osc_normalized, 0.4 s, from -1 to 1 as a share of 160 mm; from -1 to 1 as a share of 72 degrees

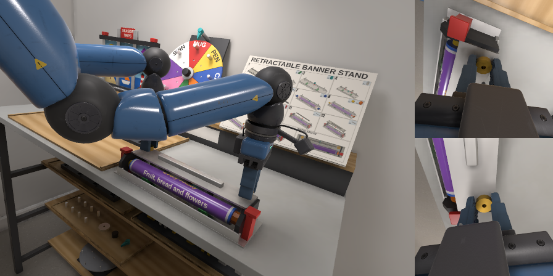R 508 -498 999, 1 0 -100, 99 15 1, 25. L 514 -188 999, 0 1 -100, 99 16 1, 24. Base. Camera 52 -643 1258, 82 48 -32, 54 -83 15

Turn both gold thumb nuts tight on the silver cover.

[-0.003, 0.005, -0.001, 0.007, 0.000, -0.610, 0.68, 0.000, 0.000, 0.000, 0.001, 0.003, -0.612, 0.68, 0.000, 0.000, 0.000]
